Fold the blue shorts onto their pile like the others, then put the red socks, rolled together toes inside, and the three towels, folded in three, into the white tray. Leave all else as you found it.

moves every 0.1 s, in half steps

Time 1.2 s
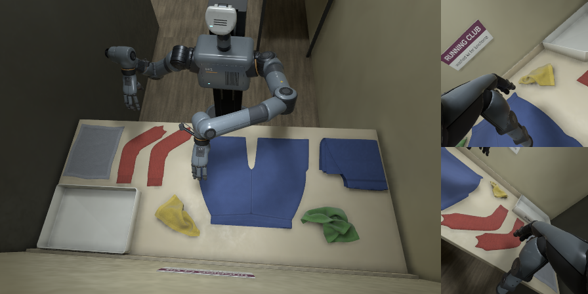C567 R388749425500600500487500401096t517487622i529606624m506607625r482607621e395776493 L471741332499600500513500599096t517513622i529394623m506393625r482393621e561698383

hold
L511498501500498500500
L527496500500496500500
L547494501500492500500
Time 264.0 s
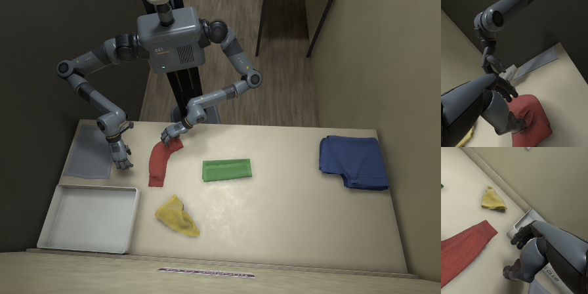C567 R379767347500600500513500401049t516514623i527580625m506580625r484580621e316714441 L426781382464592482582540541049t516486624i527420625m506420625r484420621e536750452

L534500517490500519500t500503500i500498500m500497500r500498500
L525502513495500512500
L512500505497500506500m500499500
hold
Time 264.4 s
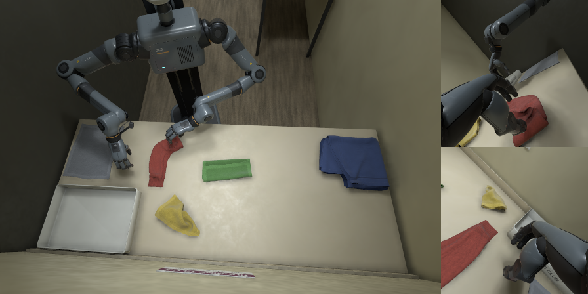C567 R379767347500600500513500401049t516514623i527580625m506580625r484580621e316714441 L432780384455586477577551539054t516488624i527419625m506418625r484418621e542749459

hold
hold
hold
L501506501501498499500t500499500i500501500m500501500r500501500
L500512503503498497500t500497500i500503500m500503500r500503500
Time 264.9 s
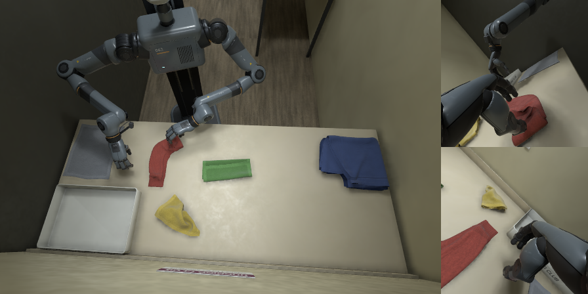C567 R379767347500600500513500401049t516514623i527580625m506580625r484580621e316714441 L432781385456587477577550540053t516488624i527419625m506418625r484419621e542749460

L500520503503496494500t501496500i500502500m500501500
L501524501503494492500t501487498i500507499m500503499r500504500
L501526501506494492500t500497500i500503500m500503500
L499526501506496492500t500493499i500505500m500504500
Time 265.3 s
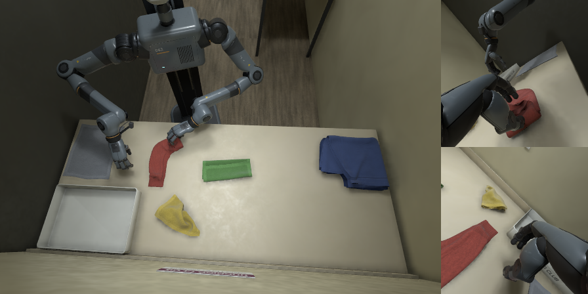C567 R379767347500600500513500401049t516514623i527580625m506580625r484580621e316714441 L432786385461589479578545544040t517480623i526424624m506421624r485423621e539752461

L499528501505498490500t500503501i500499501m500501501
L497526500503500492500i500499500m500501500
L496520498503500494500
L499514499503500494500
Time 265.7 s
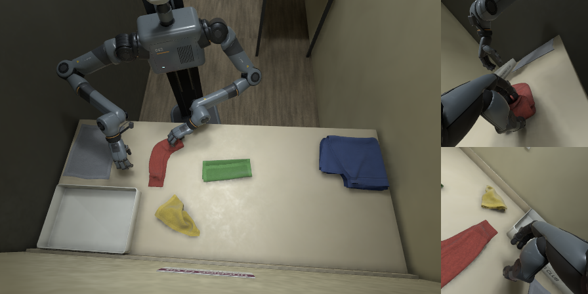C567 R379767347500600500513500401049t516514623i527580625m506580625r484580621e316714441 L431792385467592481580538546042t517482624i526424625m506423624r485423621e537754460

L500508500
hold
Lt499503500
hold
Lt499499500i500502500m500503500r500503500
L500508500498500504500t500496500i500503500m500501500r501506500
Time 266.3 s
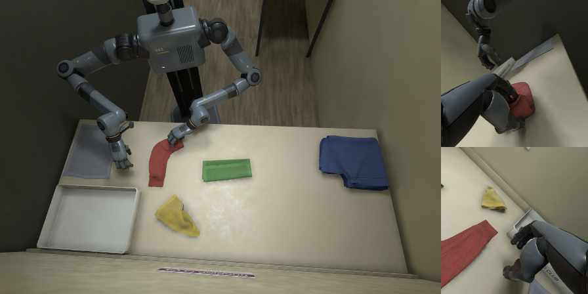C567 R379767347500600500513500401049t516514623i527580625m506580625r484580621e316714441 L431792385468593482581537546040t517480623i526424625m506424624r485424621e536754460

L500510500497500506500t501482496i499510498m500505499
L500512500497500506500t503470491i499517496m500509498r500504500
L500510500497500506500t504468487i498519495m500511497r500504500
L500504500497500506500t503477490i499515496m500510498r500505500
